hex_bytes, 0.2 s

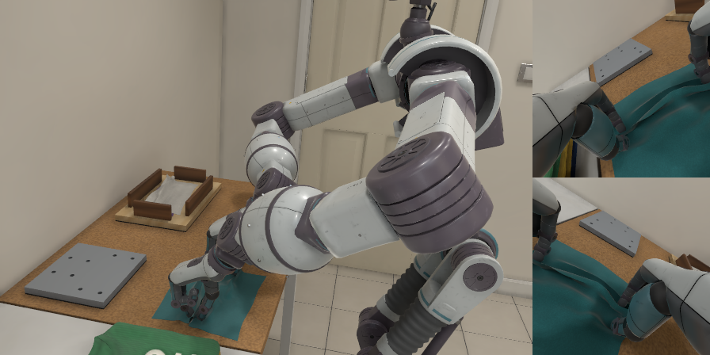R -67 676 1090, 0 100 -6, -97 1 24, 12, tips 21 34 154, 23 79 155, 9 54 93. L -119 678 900, 2 100 4, 97 -1 -24, 0, tips 22 -44 152, 25 -70 153, 9 -55 84. Base. Camera 697, 2 36 93, 100 -6 0

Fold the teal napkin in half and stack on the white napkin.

800800800800800800DFB7FA8138008008008008008008007F380180A800800800FE680080080080080080080080081C800800800
